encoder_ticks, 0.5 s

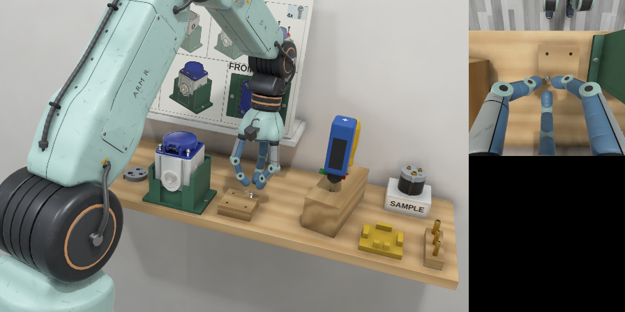R joints 14 26 95 -1 62 -74, 428 -126 62, -22 0 -97, 49 86 -11, 16, tips 0 -16 147, 14 8 146, -14 8 146. Torso joints 205. Base. Camera -474 -350 591, 85 26 -46, 32 -95 6
2210,2338,3126,2042,2756,1208,16,0,-16,147,14,8,146,-14,8,146,205,0,0,2048

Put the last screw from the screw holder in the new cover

2209,2347,3133,2042,2741,1209,16,0,-16,147,14,8,146,-14,8,146,205,0,0,2048
